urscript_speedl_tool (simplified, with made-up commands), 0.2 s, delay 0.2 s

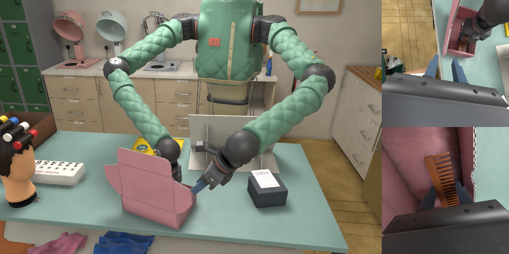R -84 719 828, -1 100 1, 42 0 91, 47. L 20 536 665, -53 81 26, 42 -1 91, 33. Base. Camera 1638, 0 45 89, 100 0 0

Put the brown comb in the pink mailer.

right: speedl(in_tool([0.003, -0.001, 0.032, 0.00, 0.00, 0.00]), a=5)
right: rq_move(170)
left: speedl(in_tool([0.000, 0.000, 0.000, 0.00, 0.00, 0.00]), a=5)
left: rq_move(179)
set_base([0.000, 0.000, 0.00])
